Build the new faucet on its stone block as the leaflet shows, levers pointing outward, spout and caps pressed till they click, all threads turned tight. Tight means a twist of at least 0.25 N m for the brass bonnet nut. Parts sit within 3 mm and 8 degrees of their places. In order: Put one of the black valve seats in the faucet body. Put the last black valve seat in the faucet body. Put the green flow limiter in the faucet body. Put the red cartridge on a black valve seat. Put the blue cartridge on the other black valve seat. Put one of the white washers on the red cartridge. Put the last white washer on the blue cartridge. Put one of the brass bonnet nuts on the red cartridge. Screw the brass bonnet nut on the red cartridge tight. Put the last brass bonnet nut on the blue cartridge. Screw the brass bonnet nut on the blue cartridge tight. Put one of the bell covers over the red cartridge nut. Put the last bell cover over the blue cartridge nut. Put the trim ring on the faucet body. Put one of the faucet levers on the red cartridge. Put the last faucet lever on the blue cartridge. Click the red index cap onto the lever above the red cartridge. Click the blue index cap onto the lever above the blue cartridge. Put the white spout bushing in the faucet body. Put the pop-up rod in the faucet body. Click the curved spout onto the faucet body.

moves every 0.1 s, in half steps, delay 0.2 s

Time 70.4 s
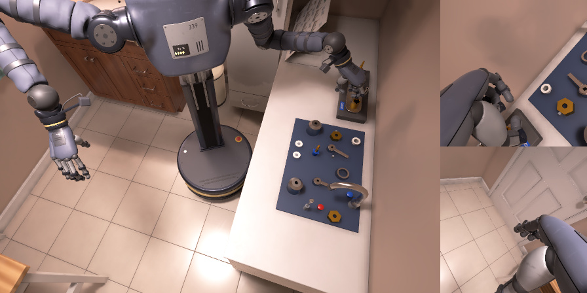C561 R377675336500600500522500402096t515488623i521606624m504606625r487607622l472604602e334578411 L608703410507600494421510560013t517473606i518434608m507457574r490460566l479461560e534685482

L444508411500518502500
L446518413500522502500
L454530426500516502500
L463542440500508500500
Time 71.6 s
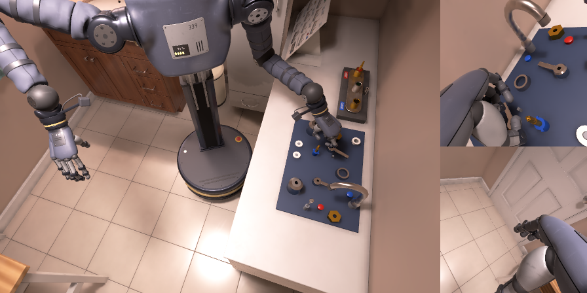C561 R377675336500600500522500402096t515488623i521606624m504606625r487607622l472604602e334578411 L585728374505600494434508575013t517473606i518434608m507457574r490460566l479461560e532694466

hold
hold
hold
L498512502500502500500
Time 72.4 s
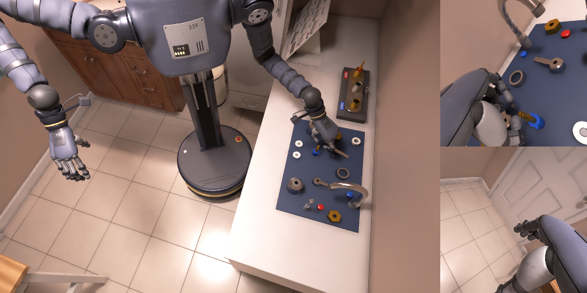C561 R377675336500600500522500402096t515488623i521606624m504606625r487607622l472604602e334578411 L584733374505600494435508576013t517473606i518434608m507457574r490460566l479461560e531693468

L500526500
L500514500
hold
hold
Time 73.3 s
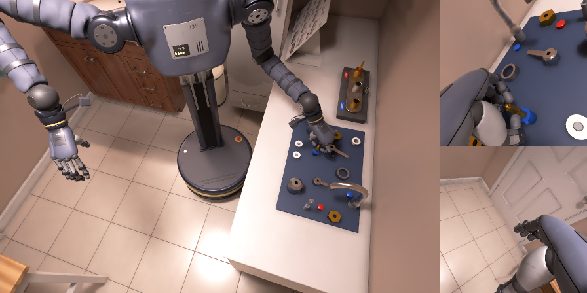C561 R377675336500600500522500402096t515488623i521606624m504606625r487607622l472604602e334578411 L584741375505600494435508576008t517470606i518437608m507457574r490460566l479461560e530693468

Lt500498500i500505500
Lt500497500i500505500
Lt500497500i501505500
Lt500497500i501505500
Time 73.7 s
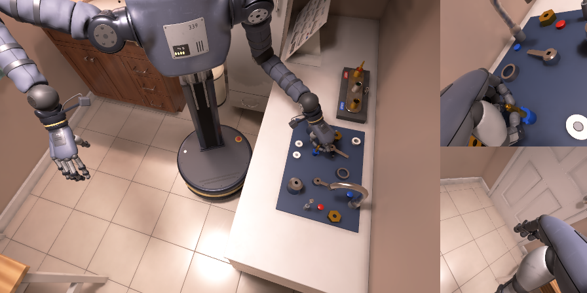C561 R377675336500600500522500402096t515488623i521606624m504606625r487607622l472604602e334578411 L584741375505600494435508576002t517467606i518443608m507457574r490460566l479461560e530693468

Lt501499499i501503498
Lt501494496i501507495m500500498r500499498l500499498
Lt502488492i502511491m500500497r500500497l501500497
Lt501487493i502511492m500500497r500500497l501499497
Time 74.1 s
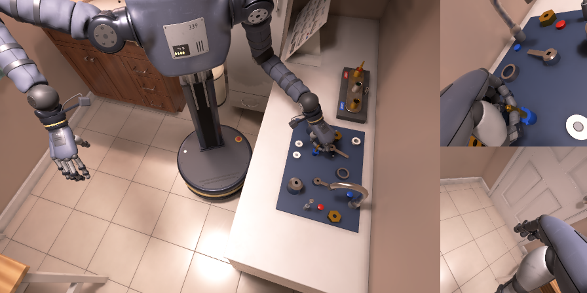C561 R377675336500600500522500402096t515488623i521606624m504606625r487607622l472604602e334578411 L584740375505600494435508576000t517465607i519446609m507457574r490460566l479461560e530693468

Lt502485493i503513492m500500497r500500497l501499497
Lm500500497r500500497
Lm500500497r500500497l500500498
Lt502486492m500500497r500500497l500500498
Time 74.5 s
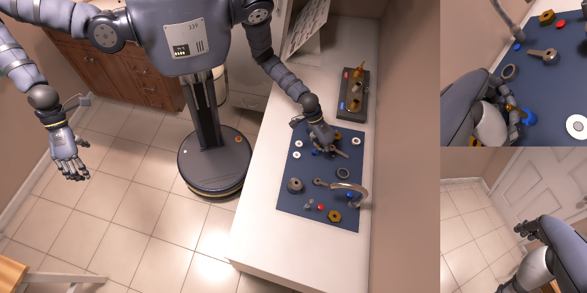C561 R377675336500600500522500402096t515488623i521606624m504606625r487607622l472604602e334578411 L584741375505600494435508576000t518465606i520446608m507457571r490460562l479460556e530693468

hold
Li503514491m500500497r500499497l500499498
hold
Lm500500497l500499498
hold
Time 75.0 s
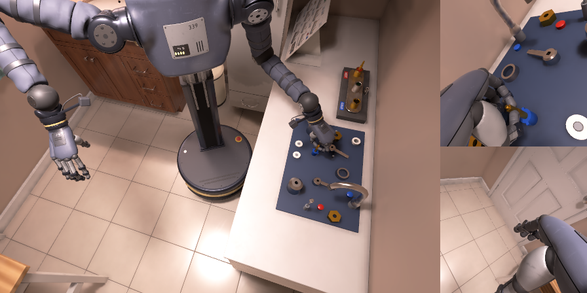C561 R377675336500600500522500402096t515488623i521606624m504606625r487607622l472604602e334578411 L584741375505600494435508576000t517465606i519446608m507457566r490460558l479460553e530693468

Lm500499498r500499499l500499499
hold
hold
Lm500499500r499499499
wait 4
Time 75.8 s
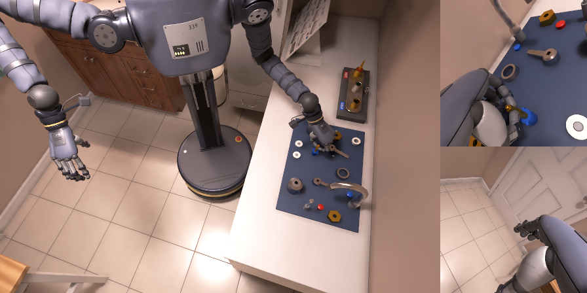C561 R377675336500600500522500402096t515488623i521606624m504606625r487607622l472604602e334578411 L584740375505600494435508576000t518465606i519446608m507455563r489457556l478458551e530693468

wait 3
L500498500
L500484500
L500466500
L500438500
L500414500
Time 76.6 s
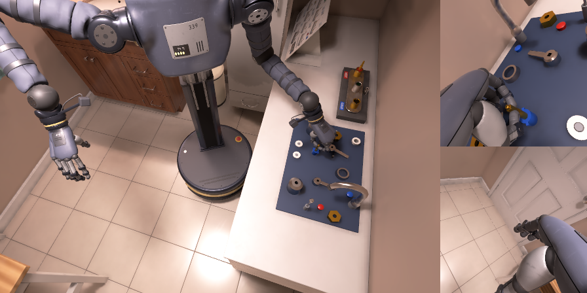C561 R377675336500600500522500402096t515488623i521606624m504606625r487607622l472604602e334578411 L584738375505600494435508576000t517465606i519446608m507455563r489457556l478458551e530693468

L506398504
L511398513500502500500
L523414525502508500500
L532436536502516500500
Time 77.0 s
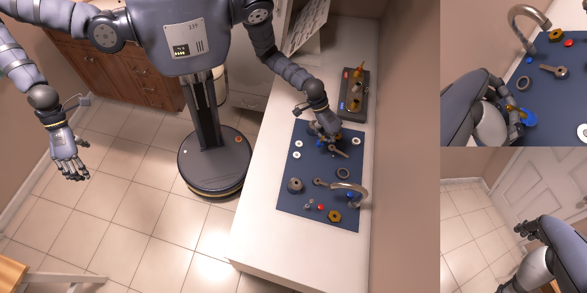C561 R377675336500600500522500402096t515488623i521606624m504606625r487607622l472604602e334578411 L585720375505600493435508576000t517465606i519446609m507455563r489457556l478458551e534692468

L544454546500526500500
L551466557498534500500
L559472565498536500500
L565474569500538500500e539438556
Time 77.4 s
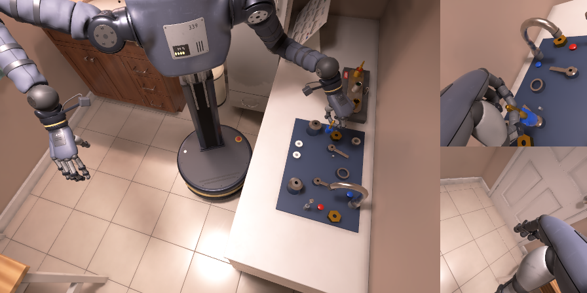C561 R377675336500600500522500402096t515488623i521606624m504606625r487607622l472604602e334578411 L592707384504600493447508585000t517465606i519446609m507455563r489457556l478458551e545686475

L569474571500538500500e534444544
L568474573498538500500
L568474573498538500500
L567474571498538500500
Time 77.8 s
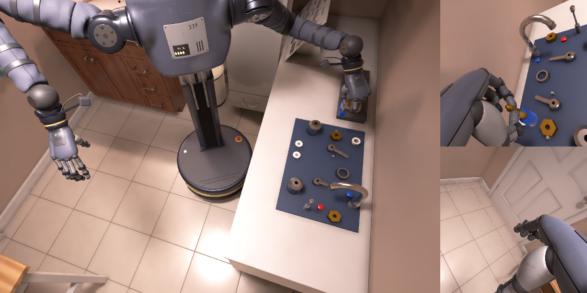C561 R377675336500600500522500402096t515488623i521606624m504606625r487607622l472604602e334578411 L606701399502600492473508596000t517465606i519446609m507455563r489457556l478458551e554672488

L563476567498538500500
L559480563500538500500
L549488555500538500500
L542498544500536500500
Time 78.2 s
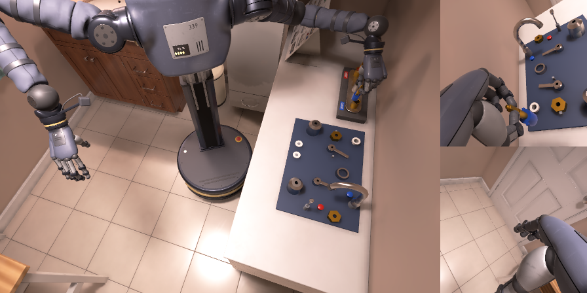C561 R377675336500600500522500402096t515488623i521606624m504606625r487607622l472604602e334578411 L621696414500599490501510599000t517465606i519446609m507455563r489457556l478458551e562664490

L536508538500530498500
L534520536500522498500
L532540536500512500500
L530558534502504500500
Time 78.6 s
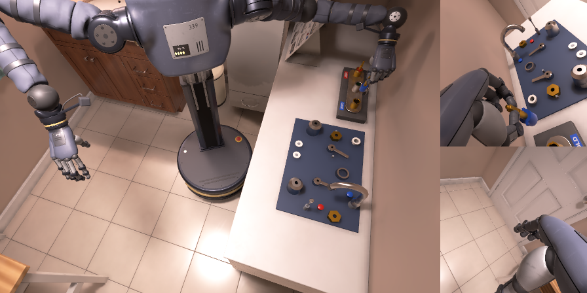C561 R377675336500600500522500402096t515488623i521606624m504606625r487607622l472604602e334578411 L630696423498599490525511596000t517465606i519446609m507455563r489457556l478458551e570658487

L521570525
L511574515
L506562506
L502544500
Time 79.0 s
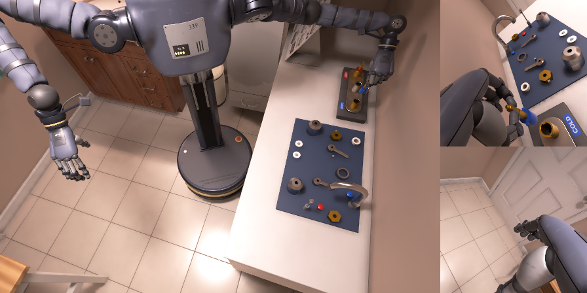C561 R377675336500600500522500402096t515488623i521606624m504606625r487607622l472604602e334578411 L635709430497599490528510595000t517465606i519446609m507455563r489457556l478458551e573659482

L498524500
hold
hold
hold
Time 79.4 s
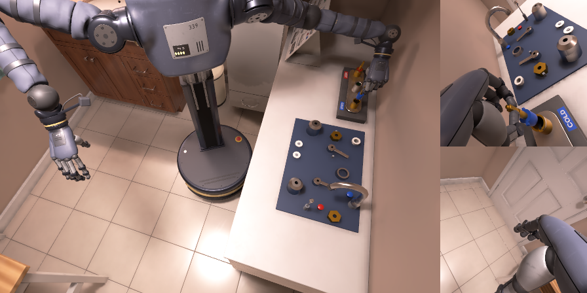C561 R377675336500600500522500402096t515488623i521606624m504606625r487607622l472604602e334578411 L635717430497599490528510595000t517465606i519446609m507455563r489457556l478458551e573661479

hold
L502510498
L502522498502502498500
L500524498
L500522500
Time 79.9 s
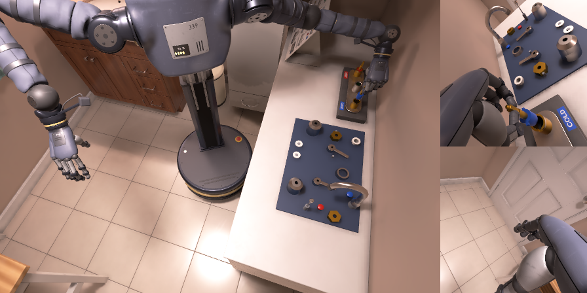C561 R377675336500600500522500402096t515488623i521606624m504606625r487607622l472604602e334578411 L635718430498600490528510596000t517465606i519446609m507455563r489457556l478458551e573662479

L500518500
L500514500
L500508500
hold
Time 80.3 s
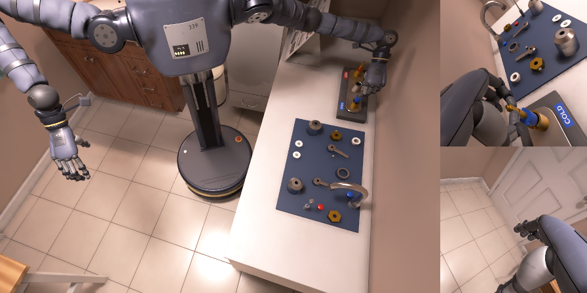C561 R377675336500600500522500402096t515488623i521606624m504606625r487607622l472604602e334578411 L636723430498600491529509595000t517465606i519446609m507455563r489457556l478458551e574663477

hold
L500504500
L500510500
L500514500
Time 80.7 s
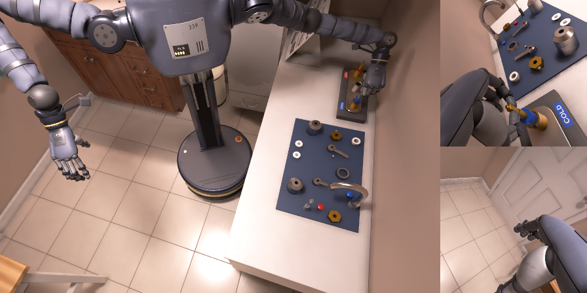C561 R377675336500600500522500402096t515488623i521606624m504606625r487607622l472604602e334578411 L636724430498600491529509595000t517465606i519446609m507455563r489457556l478458551e574663477

L498518502
L498524502
L500526500
L502526502
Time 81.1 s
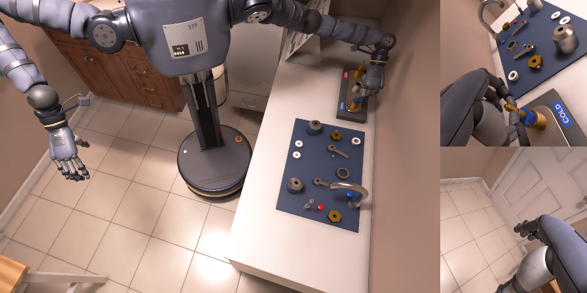C561 R377675336500600500522500402096t515488623i521606624m504606625r487607622l472604602e334578411 L635726430499600491529509595000t517465606i519446608m507455563r489457556l478458551e574664476

L500528504
L500530504
L500532504
L500532504
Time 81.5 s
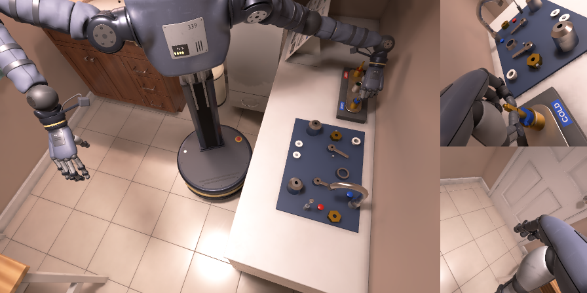C561 R377675336500600500522500402096t515488623i521606624m504606625r487607622l472604602e334578411 L636728429499600491529509595000t517465605i519446608m507455563r489457556l478458551e574665474

L500532504
L500532504
hold
hold
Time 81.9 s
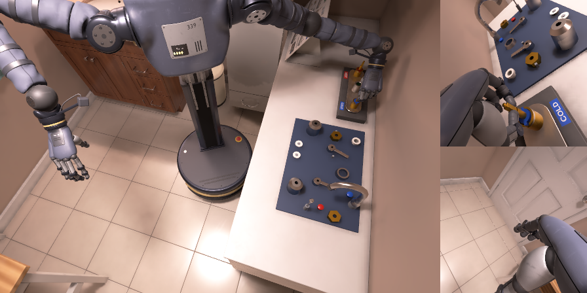C561 R376675336500600500522500402096t515488623i521606624m504606625r487607622l472604602e334578411 L635730430499600491529509595000t517465605i519445607m507455563r489457556l478458551e574665473

hold
L502512504
L502502504t502490496i502511494
L502500502t501497498i501504498
Lt500501499i500499499
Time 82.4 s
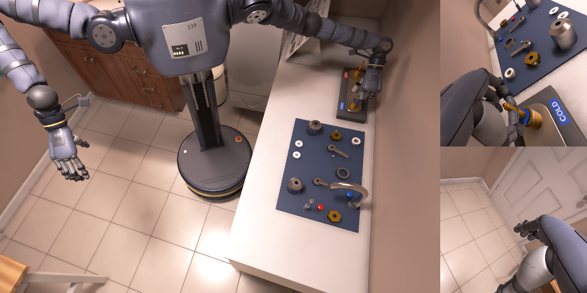C561 R377675336500600500522500402096t515488623i521606624m504606625r487607622l472604602e334578411 L635730430499600491529509595000t517465605i519446608m507455563r489457556l478458551e574665473

Lt500503500i500498499
Lt500504501i500496500
Lt500505500i500496500
Lt500506500i499490500m500501505r500500503l501502503
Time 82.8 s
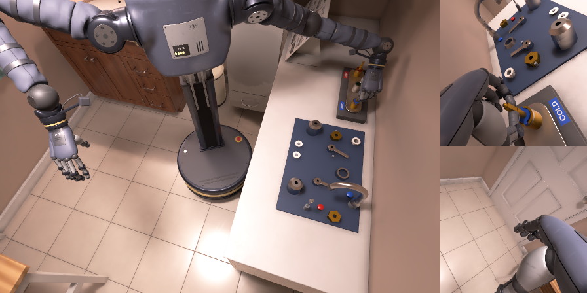C561 R377675336500600500522500402096t515488623i521606624m504606625r487607622l472604602e334578411 L636730430498600491529509595002t517466605i519444607m507455563r489457556l478458551e574665474

Lt500503500m500501506r500501503l500501503
Lt500502501m499500506r500502507l501502505
Lt500500501i499499500m499500506r500501503l500501503
L500498500m500501505r500500502
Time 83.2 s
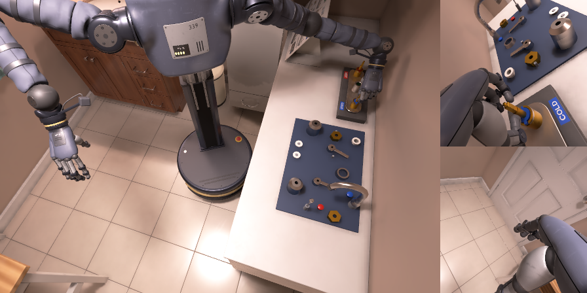C561 R377675336500600500522500402096t515488623i521606624m504606625r487607622l472604602e334578411 L636730430498600491529509595012t517472605i518434607m507456568r490458559l478459553e574665474

L500486500m500501504r500500502l500500502
L500470500e499486518
L500452502
L500440500r500500502l501500502
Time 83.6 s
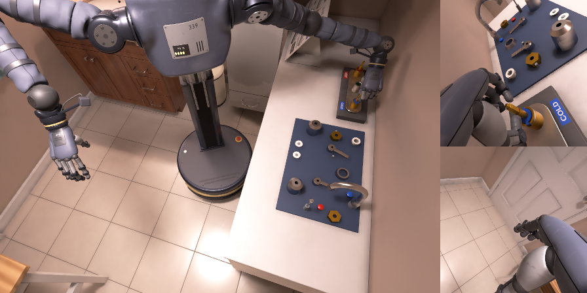C561 R377675336500600500522500402096t515488623i521606624m504606625r487607622l472604602e334578411 L636728430498600491529509595012t517472606i517434607m506457573r490459563l478460557e574665474

L498446500
L498460500r500500502
L500480500
hold
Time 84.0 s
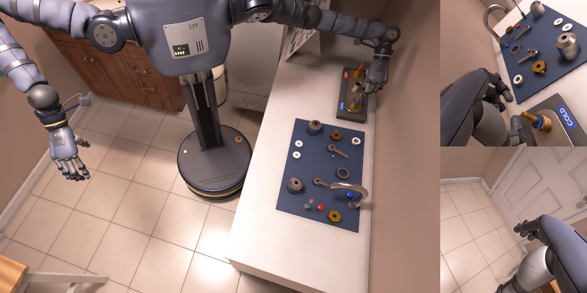C561 R377675336500600500522500402096t515488623i521606624m504606625r487607622l472604602e334578411 L636717430499600491529509595012t517472606i517434607m506457574r490459565l479461559e574661479

hold
L500500500
Li500500501
Lt500503504i499496506m500500504
Lt501513514i498484515m499496522
Lt501525517i503471516m498473543
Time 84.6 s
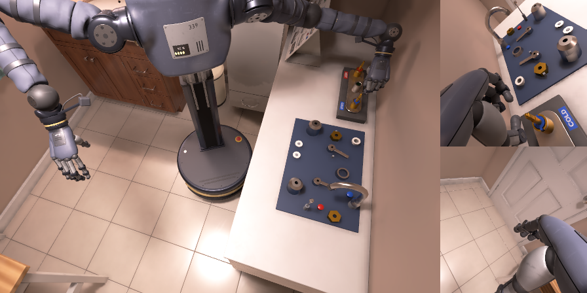C561 R377675336500600500522500402096t515488623i521606624m504606625r487607622l472604602e334578411 L636715430498600491529509595012t517472606i517434608m506457574r490459566l479460559e574660480

Lt499530513i506469510m500448545
Lt499527503i506481502m499447527
Lt497516499i505490499m502461508
hold
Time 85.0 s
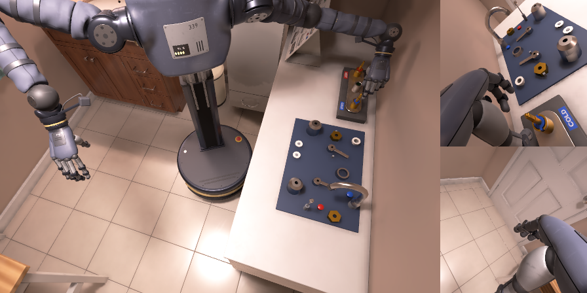C561 R377675336500600500522500402096t515488623i521606624m504606625r487607622l472604602e334578411 L636715430498600491529509595063t518496624i519404626m504433618r490459566l479460559e574660480

hold
hold
L500484500t500492501i500504500m500503499
L496464498t500484501i500512500m500511499
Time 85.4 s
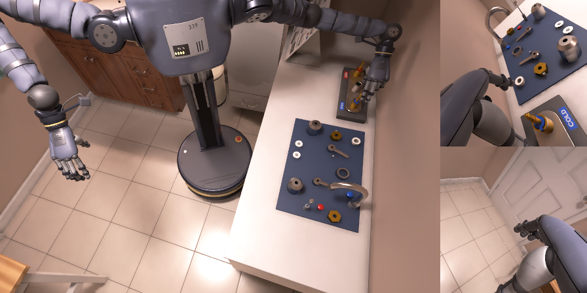C561 R377675336500600500522500402096t515488623i521606624m504606625r487607622l472604602e334578411 L636715430498600491529509595096t515512623i524396625m506394626r490459566l479460559e574660480

L483442489t500485501i500510500m500512500
L467432480500498500500t500488500i500506498m500513500
L455450472502488502500t500487500i500508499m500513500
L450482467504478502500t500487500i500512500m500512500e460512532
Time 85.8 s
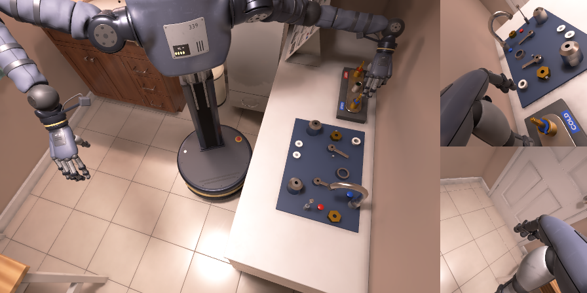C561 R377675336500600500522500402096t515488623i521606624m504606625r487607622l472604602e334578411 L634708429498600491529509595078t515498624i524408626m506404625r490459566l479460559e573659483

L436510459504472500500t500494500i500513500m500512500e448524533
L424524450502470500500t500497500i500505500m500505500e440532529
L417530446502472502500t500498500i500505500m500505500
L415532444502472502500
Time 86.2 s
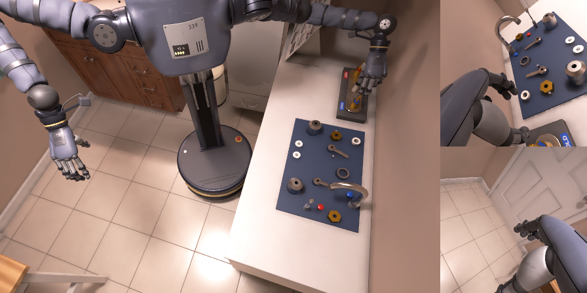C561 R377675336500600500522500402096t515488623i521606624m504606625r487607622l472604602e334578411 L623703422499600494515506599051t515485624i524419625m506419625r490459566l479460559e564662490

L415532444502472500500t500496500m500503500
L417532444502472500500t500499500m500501500
L417532446502472500500t500493499i500504499m500504499
L415532446502472502500t500501500i501500500m500500501
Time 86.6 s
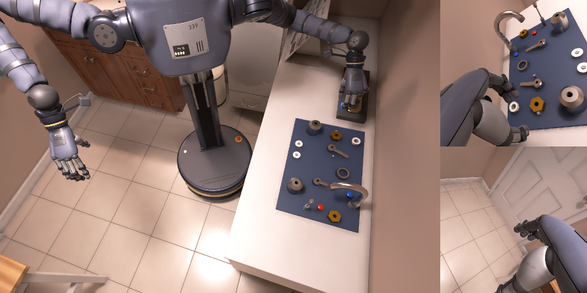C561 R377675336500600500522500402096t515488623i521606624m504606625r487607622l472604602e334578411 L605710410500600496494504600044t515483624i524424625m506424625r490459566l479460559e552668493

L415532444502472502500t500501500i500499500m500499500e439552471
L419532446504470500500e432558459
L430532452504468500500e428556454
L442534461504468500500e430548456
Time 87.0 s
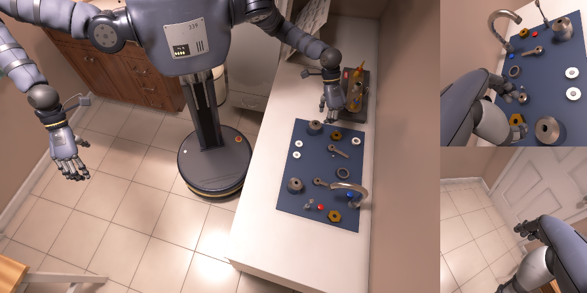C561 R377675336500600500522500402096t515488623i521606624m504606625r487607622l472604602e334578411 L587717398500600498473502596041t515481624i524425625m506425625r490459566l479460559e541677490

L453544470502480500500e459526476
L461554474500492500500e482508493
L473566483e502498504
L483570489e504498502
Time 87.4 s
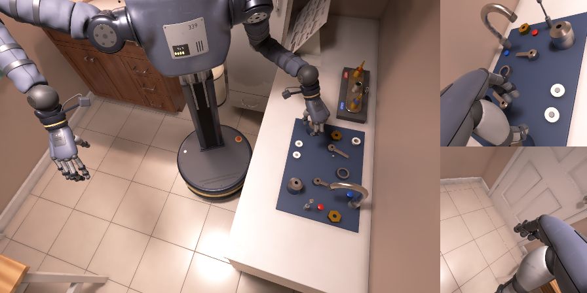C561 R377675336500600500522500402096t515488623i521606624m504606625r487607622l472604602e334578411 L573725389500600500454500589043t515482624i524424625m506424625r490459566l479460559e528687482

L490560496e498500500
L496542498e492502496
L500522500
hold
